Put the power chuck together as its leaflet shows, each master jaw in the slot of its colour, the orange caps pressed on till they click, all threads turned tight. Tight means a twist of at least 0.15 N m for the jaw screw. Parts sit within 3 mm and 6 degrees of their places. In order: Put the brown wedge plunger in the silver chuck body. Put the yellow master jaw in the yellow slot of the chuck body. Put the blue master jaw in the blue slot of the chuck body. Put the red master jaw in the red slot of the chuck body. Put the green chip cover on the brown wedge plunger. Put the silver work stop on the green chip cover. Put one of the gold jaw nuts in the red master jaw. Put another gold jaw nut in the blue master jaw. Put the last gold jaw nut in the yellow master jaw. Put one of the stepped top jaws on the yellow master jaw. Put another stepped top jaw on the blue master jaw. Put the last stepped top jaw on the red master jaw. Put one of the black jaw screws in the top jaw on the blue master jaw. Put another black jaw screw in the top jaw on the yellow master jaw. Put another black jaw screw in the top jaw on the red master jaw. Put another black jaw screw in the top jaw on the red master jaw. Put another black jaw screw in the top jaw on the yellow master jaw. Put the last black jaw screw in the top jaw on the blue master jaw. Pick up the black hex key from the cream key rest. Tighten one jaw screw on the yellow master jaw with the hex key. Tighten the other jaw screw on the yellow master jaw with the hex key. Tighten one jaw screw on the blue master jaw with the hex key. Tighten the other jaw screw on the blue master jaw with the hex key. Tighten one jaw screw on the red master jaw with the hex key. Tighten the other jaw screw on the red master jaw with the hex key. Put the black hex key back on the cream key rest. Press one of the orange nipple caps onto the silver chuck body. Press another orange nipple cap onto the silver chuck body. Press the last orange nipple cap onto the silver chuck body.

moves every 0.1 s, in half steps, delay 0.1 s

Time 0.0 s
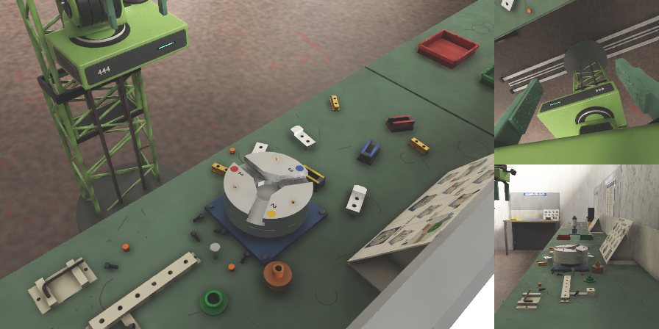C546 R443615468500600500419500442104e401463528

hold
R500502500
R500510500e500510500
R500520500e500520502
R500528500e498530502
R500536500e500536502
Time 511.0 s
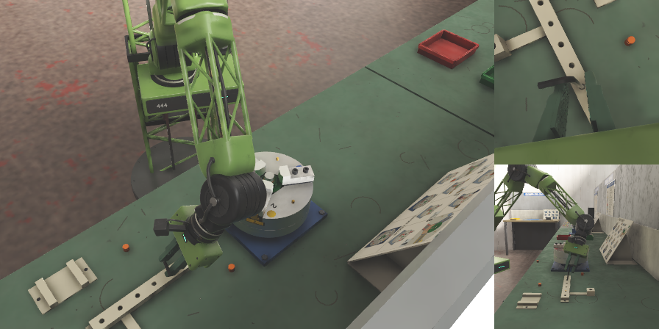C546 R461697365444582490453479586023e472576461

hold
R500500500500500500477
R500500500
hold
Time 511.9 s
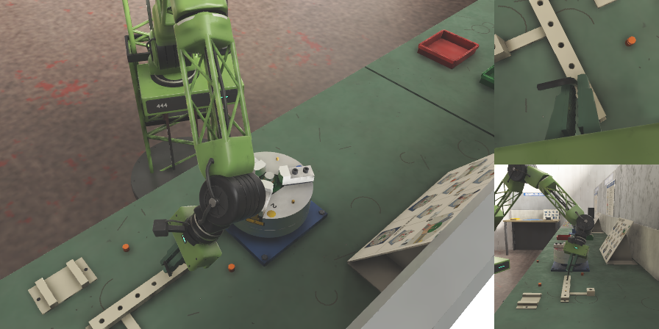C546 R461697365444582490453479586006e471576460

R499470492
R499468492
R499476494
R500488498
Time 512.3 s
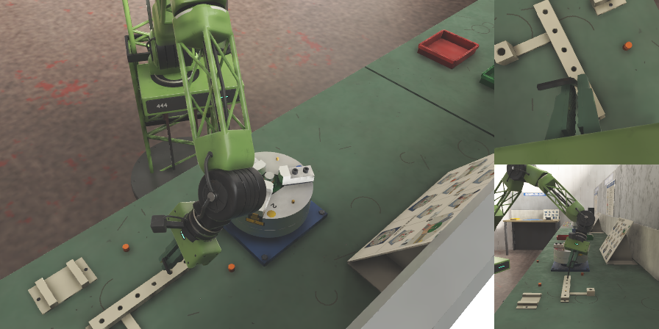C546 R461692364444582490453479586006e471574462

hold
hold
hold
R497500504507498491500
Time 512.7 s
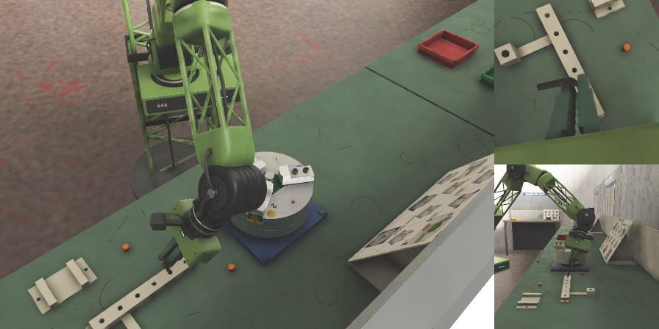C546 R461691363444582490453479586006e471574462

R497500508517498480500
R492500513529496466500
R493502517539494453500
R491500519542494445500
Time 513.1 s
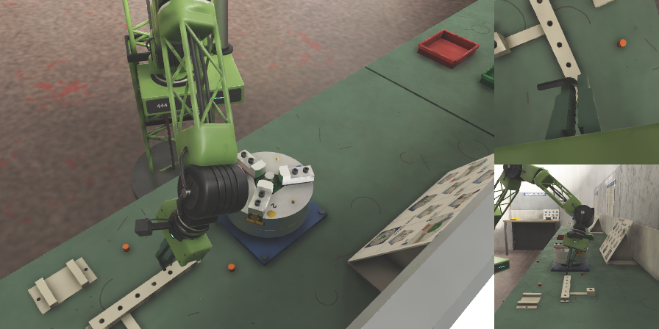C546 R460691366459591502447475581006e466573461

R493500519540494443500
R494502515533494454500
R494500511523496467500
R499500506510498483500
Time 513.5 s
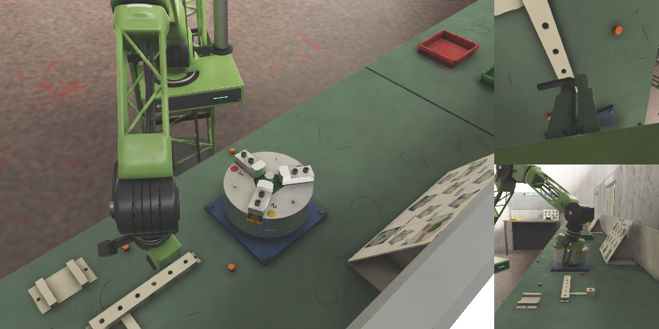C546 R458691369492596526435475571006e453577456

R500500502503500494500
hold
R500500500
B500500499
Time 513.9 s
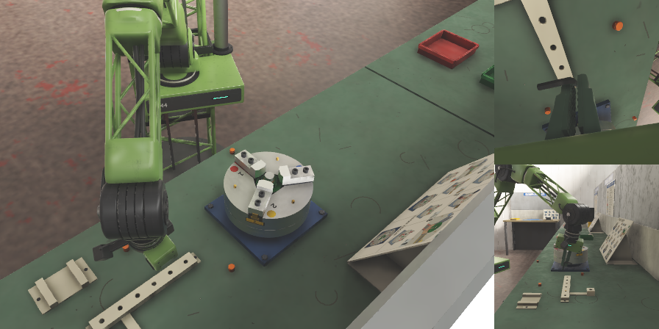C546 R458691370497596528433477571006e450578454

B502496490
B506488473
B511480457
B514477448
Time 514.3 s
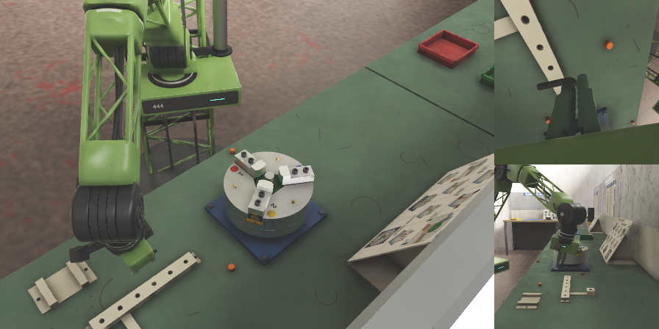C546 R444690367498596528437477574006e444578453

B513479452
B509485465
B504494484
hold
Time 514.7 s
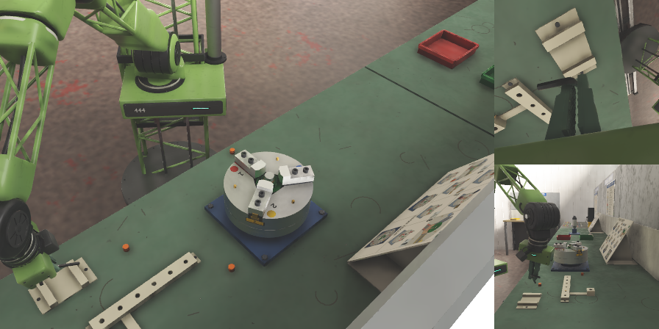C546 R409691360502596529447477581006e417578445

hold
hold
hold
hold
R499510506506498485500
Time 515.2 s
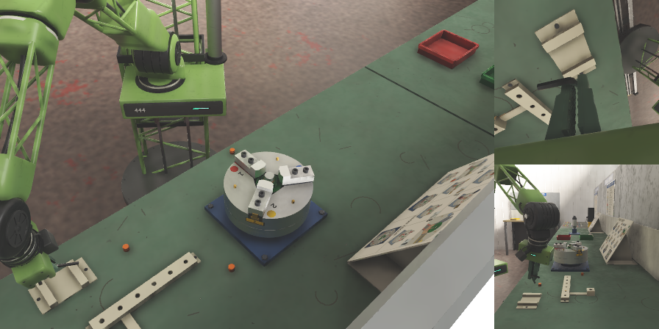C546 R410691361501596529446477581006e417578445

R496522512515496466500
R491540519524494443500
R492548525529492425500
R493550523527494425500
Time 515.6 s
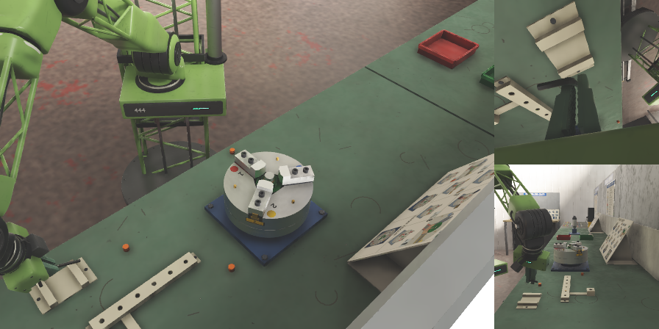C546 R410695363521590538439482577006e409584440

R493544519521496436500
R496538514514498460500
R497534506507500481500
R502518502
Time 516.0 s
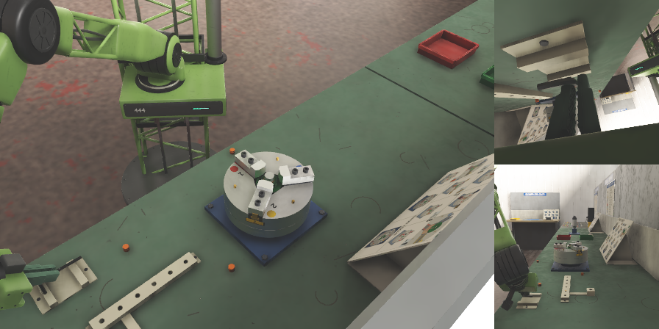C546 R408705367555566552432499574006e395601430

R500506502500500498500
hold
hold
hold
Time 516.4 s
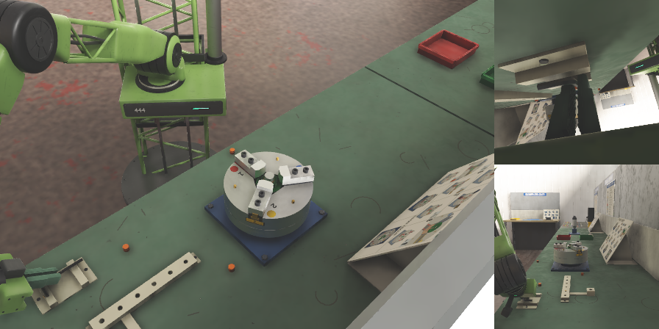C546 R408707367557564552432500574006e394603428

hold
R502500500
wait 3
R500502500
R500506500
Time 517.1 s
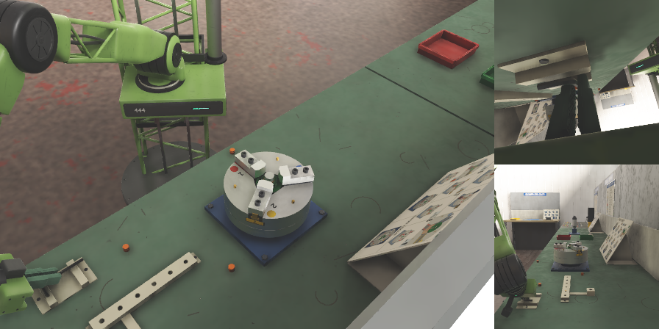C546 R408707367557564552432500574006e394603428

R500508500
hold
R500500500
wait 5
R502500500500500500512
hold
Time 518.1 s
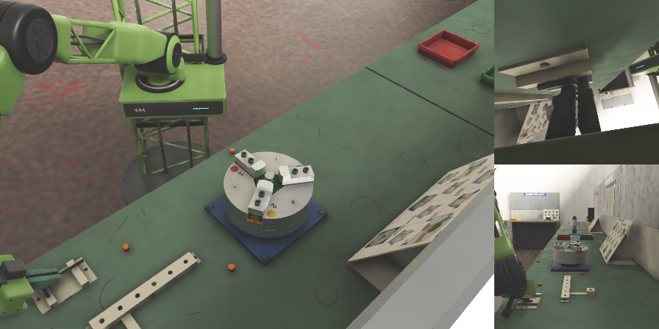C546 R408708367557564552432500574006e394604428

hold
hold
hold
hold
R500482500
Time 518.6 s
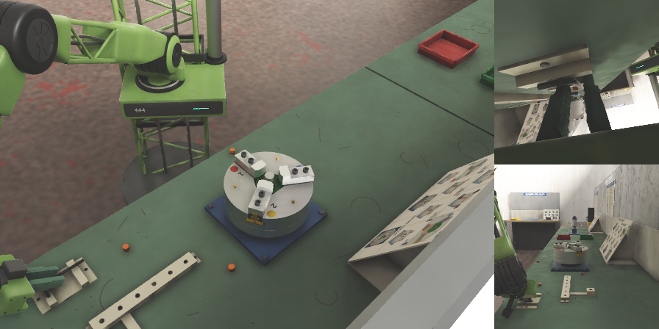C546 R409708367557564552432500574018e394604428

R504464503497500504503
R522464515486500516500
R545476527474500529509
R561488537464498537500
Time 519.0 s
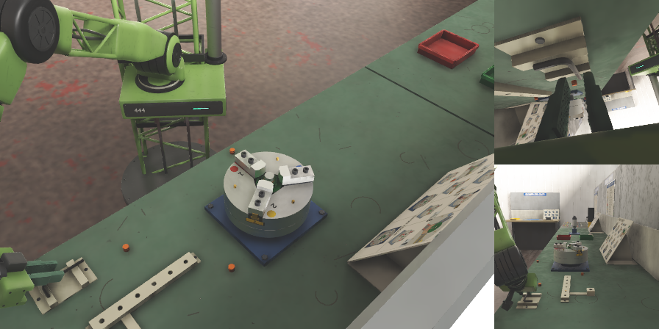C546 R410703368554569549432500574021e397597432

R565500540462498543500
R565506540459500545505
R567506540457500544500
R567504542459500547500
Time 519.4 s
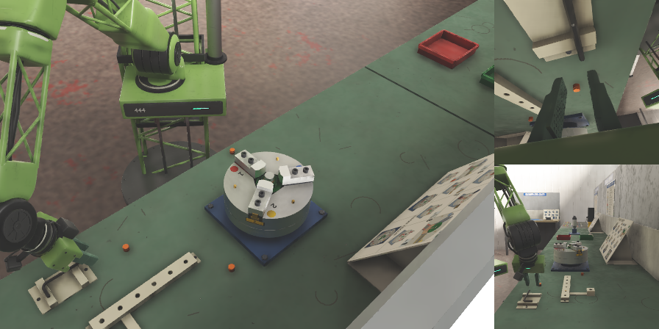C546 R424703377529591528432500573032e414573450

R560502535464500539500
R545502525474500529500
R522504513486500516500
R509502505493500507500
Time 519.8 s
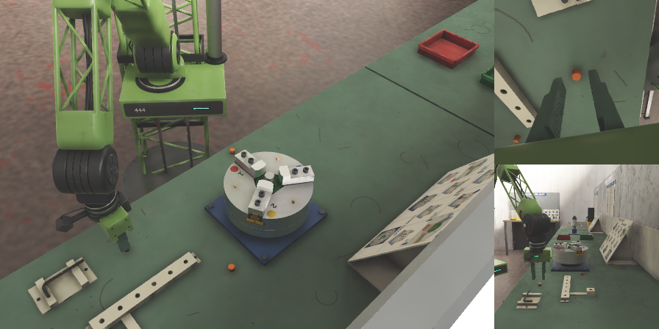C546 R436703384503600503432500573032e431560465

hold
hold
R498514498502500500496
R498528498502500500492
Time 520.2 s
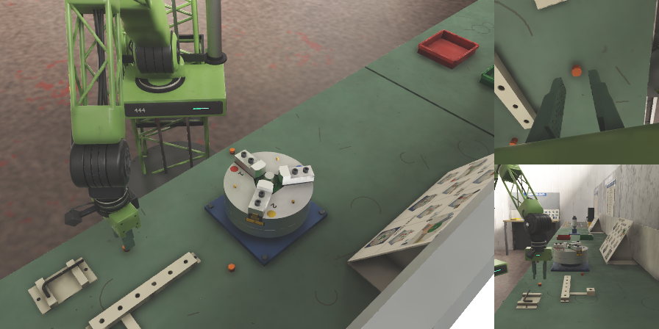C546 R437704385500600500432500573032e433559467

R498534498
R498528500500500498500
R500524500
R500520500
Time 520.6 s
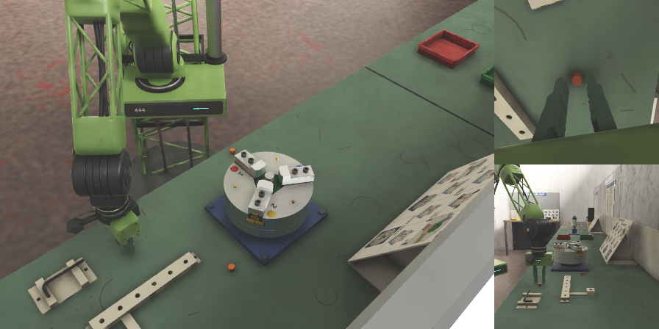C546 R437710385500600501432500573024e432562463

R500510500
hold
R500500500500500500476
hold
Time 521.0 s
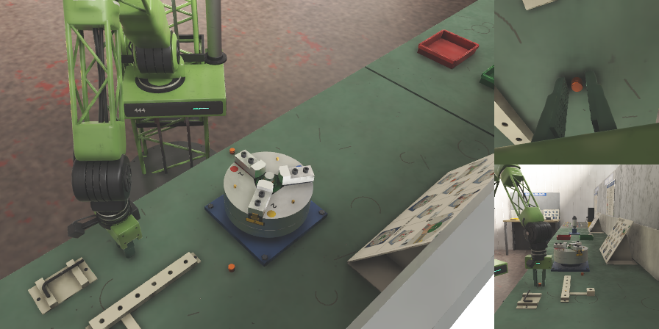C546 R437712385500600501432500573024e432563461

hold
hold
hold
hold
